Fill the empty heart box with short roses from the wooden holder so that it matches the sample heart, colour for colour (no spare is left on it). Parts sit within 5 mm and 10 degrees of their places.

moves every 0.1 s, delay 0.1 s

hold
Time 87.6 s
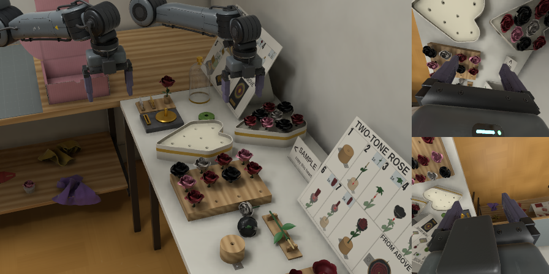C535 R437684560500600500405500467094e360653603 L527706597500600500595500533094e455657648

hold
Re497500494
Re496499490
Re497499490
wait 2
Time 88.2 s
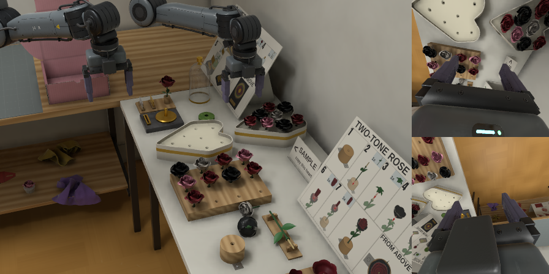C535 R437684560500600500405500467094e359653599 L527706597500600500595500533094e455657648

hold
hold
B503503493
B509509478
B517516461
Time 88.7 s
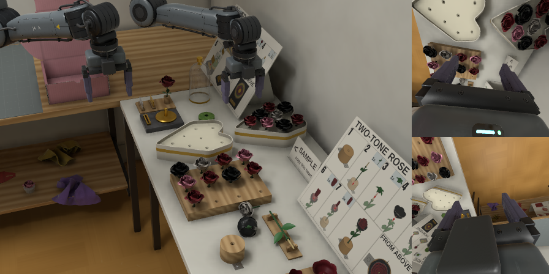C535 R436685558500600500405500470094e360653599 L527707593500600500595500530094e457657646

B524522447
B527525441
B526524442
B521520450
B515514465
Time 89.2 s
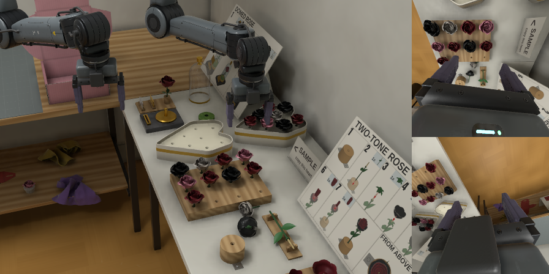C535 R432684541500600500400500490094e366653598 L529706556500600500600500510094e471657623

B507506484
hold
hold
hold
hold
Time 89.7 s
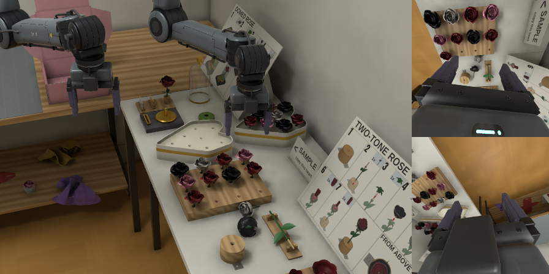C535 R431684539500600500400500493094e366653597 L528706551500600500600500507094e472657620

hold
hold
R500501500 L500501500
R500507500e500507500 L500507500e500507500
R500516500e500516500 L500516500e500516500
R500522501e500521500 L500522501e500521501
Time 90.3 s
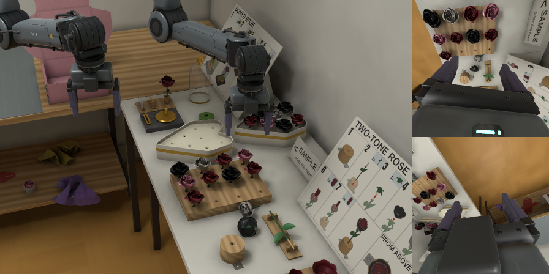C535 R431687539500600500400500493094e366656597 L528709551500600500600500507094e473661620

R500525500e500521501 L500525500e501521502
R500524500e500521501 L500524500e502520501
R500521500e500520501 L500521500e500520500
R500516500e500520499 L500516500e499520499
R500508500e500515498 L500509500e498515498
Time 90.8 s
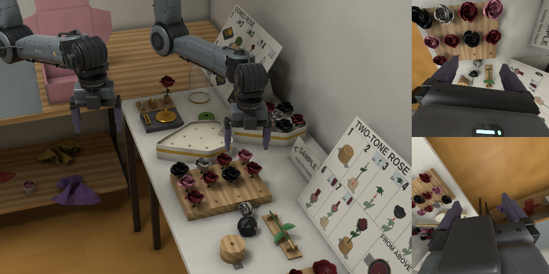C535 R431700539500600500400500493094e366668598 L528721551500600500600500507094e473672620

hold
L500499499
hold
hold
hold
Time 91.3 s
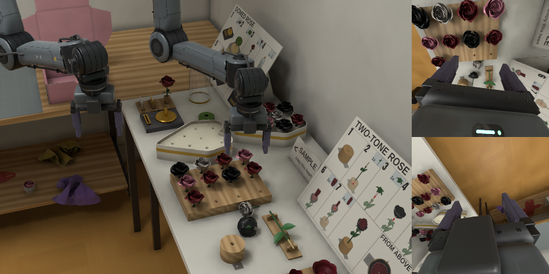C535 R431701539500600500400500493094e366669597 L528722551500600500600500507094e472674620

hold
L501499497499501499500
L503496492498502497500
L504494486497502495500
L504492481496503494500
L502490477495505493500
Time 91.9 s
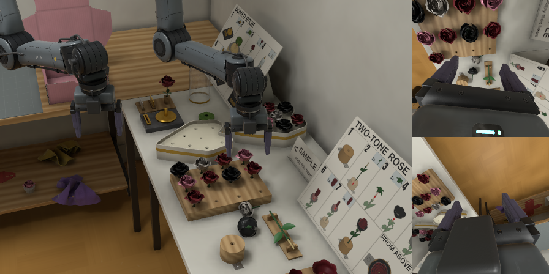C535 R431701539500600500400500493094e366669597 L530720545507600496600494503094e476674620

L501488473493506492500
L498487470492508492500
L493488468492509492500
L487489467491510492500
L481491468491512492500
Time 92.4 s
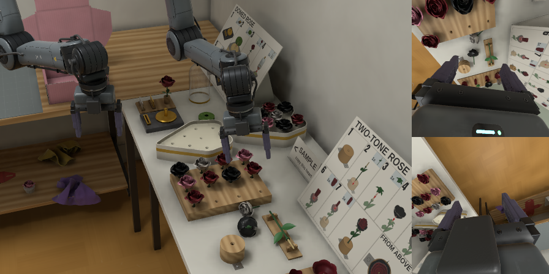C535 R431701539500600500400500493094e366669597 L527713529520596479597478490094e487673623

L474494471491515493500e528495505
L466498474491516495500e531493505
L461502480492518497500e532490506
L456506488494521497500e534487506
L457508494495524497500e538484504
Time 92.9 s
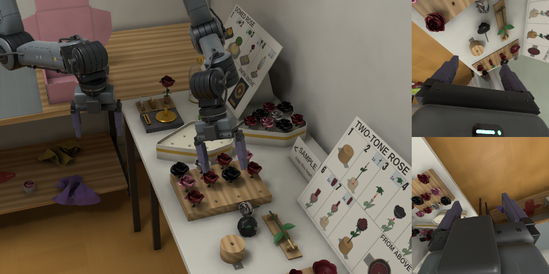C535 R431700539500600500400500493094e366669597 L508713516519589459587465465094e505668626

L463507498496526497500e541480499
L470502499498529496500e542476492
L476498499499532493500e542472486
L481497502500534491500e541467483
L486500508502534490500e538464482
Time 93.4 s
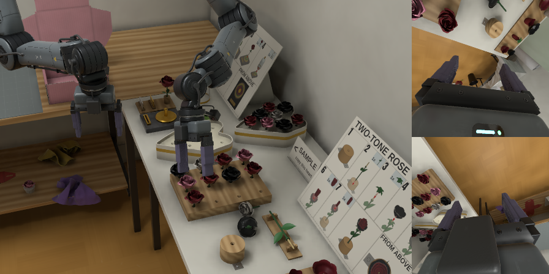C535 R431701539500600500400500493094e366669597 L492714516503586450550455426094e528654621

L493505515504532489500e534464483
L501510522505530490500e531463486
L510512529507527491500e528463490
L519513534509524491500e525463494
L525514538510522491500e522463497
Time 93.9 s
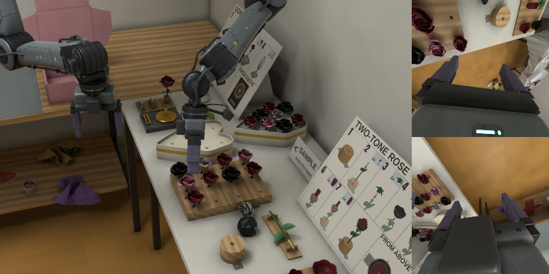C535 R431701539500600500400500493094e366669597 L494720530496592460496460408094e544634615

L530513542510519492500e519464501
L534511544511515494500e517466504
L535509545511512495500e514469506
L534506544511510496500e512472508
L532504543511508497500e510474508
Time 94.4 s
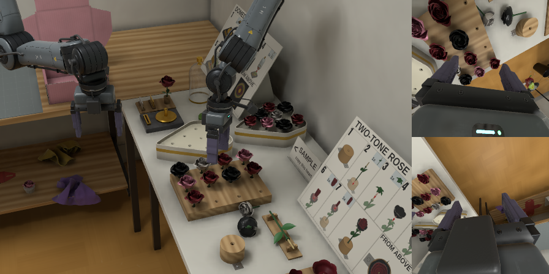C535 R431701539500600500400500493094e366669597 L512725554498598480466481408094e553616617

L530502541510507498500e509475510
L527501538508505498500e507479511
L523500535508503499500e505483510
L518499530507502500500e503487508
L515499523505502500500e502490507
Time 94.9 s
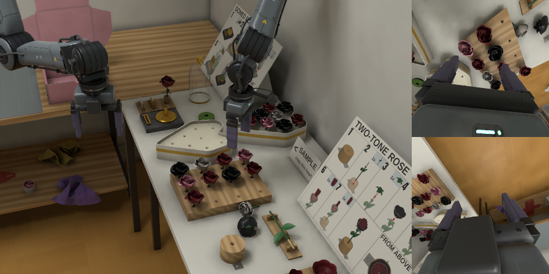C535 R431700539500600500400500493094e366669597 L526725574500600496457496410094e556605623

L510499517504502500500e502492505
L507499512
L503500505501500500500
hold
hold
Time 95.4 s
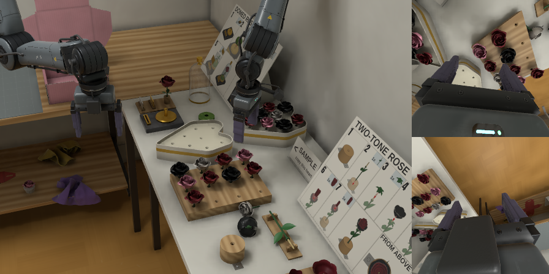C535 R431701539500600500400500493094e366669597 L530725580500600500456500410094e557602624

hold
hold
L500511500500500500468
L500523501
L499530501
L500530501500500499500
